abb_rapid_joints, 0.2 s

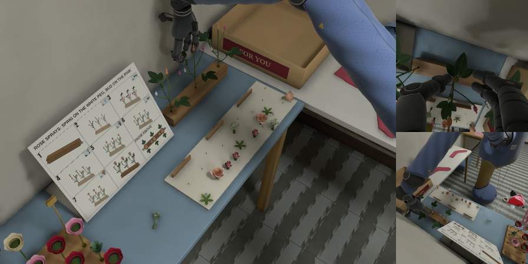R joints -28 127 -56 65 -7 56 -122, 371 -1152 177, -4 -4 -100, -70 -71 6, 44, tips 0 -34 176, 15 33 178, -15 32 178. Torso joints 622. Base. Camera 730 -60 1183, -22 -58 -78, -94 35 0
MoveAbsJ [-27.5,127.2,-56.1,64.9,-6.7,55.7,-121.6], vmax, fine, tool0;
g_MoveTo 44.0;
Set_thumb [0.0,-34.0,176.5];
Set_index [15.2,32.6,178.3];
Set_middle [-15.2,32.5,178.0];
Set_torso [622.3];
Set_base [0.0,0.0,0.0];

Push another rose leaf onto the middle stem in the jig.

MoveAbsJ [-26.9,127.5,-56.8,65.3,-6.6,55.7,-121.7], vmax, fine, tool0;
g_MoveTo 43.7;
Set_thumb [0.0,-34.2,176.4];
Set_index [15.2,32.6,177.3];
Set_middle [-15.2,31.9,177.9];
